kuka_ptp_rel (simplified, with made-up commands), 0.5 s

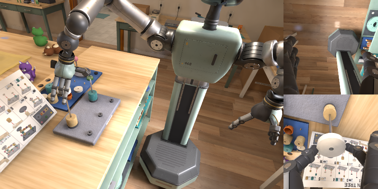R joints -18 129 10 99 -71 19 93, 489 -561 1111, 11 -24 -96, 93 37 1, 50, tips 0 -33 145, 23 84 143, 0 34 146, -23 78 145. L joints 143 49 -127 129 -74 29 -107, 415 250 1089, 0 0 -100, 0 -100 0, 126, tips 0 76 145, 23 -74 147, 0 -74 147, -23 -74 147. Torso joints 743. Base. Camera 987 -59 1611, -75 -21 -63, -31 95 7

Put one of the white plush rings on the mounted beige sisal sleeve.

R: PTP_REL {A1 -6.21, A2 -1.13, A3 -1.00, A4 12.12, A5 4.99, A6 -21.68, A7 13.30}
R: GRIP(34.6)
